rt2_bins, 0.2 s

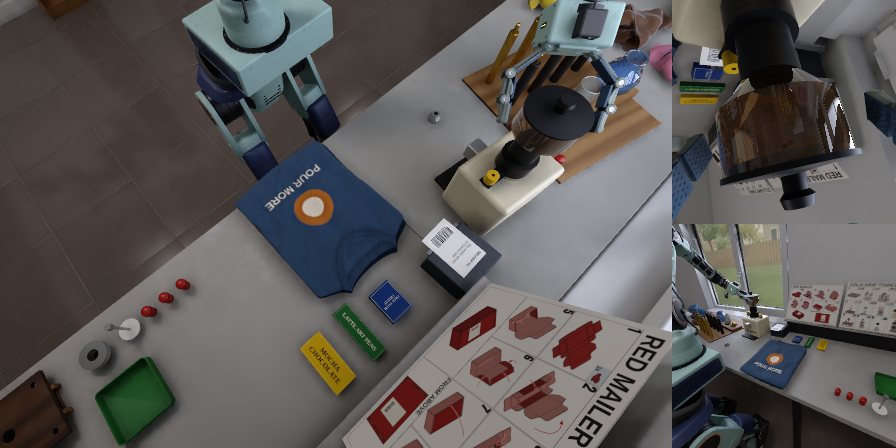R 624 186 281, 49 -62 -62, 79 61 1, 138. Base. Camera 651 -308 759, -29 22 -93, 68 73 -4

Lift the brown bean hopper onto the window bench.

0 128 127 125 128 128 127 0 128 128 128
